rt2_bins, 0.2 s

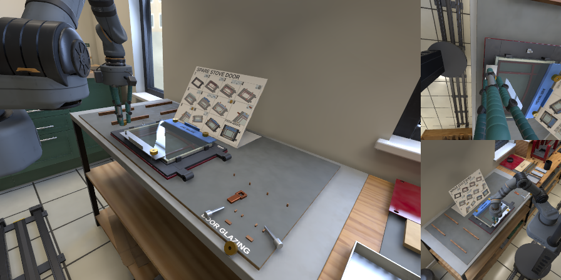R 433 211 98, 0 -1 -100, 67 74 0, 23. Base. Camera 123 -526 385, 67 61 -43, 69 -72 7

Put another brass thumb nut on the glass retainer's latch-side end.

0 128 131 125 128 129 130 254 128 128 128
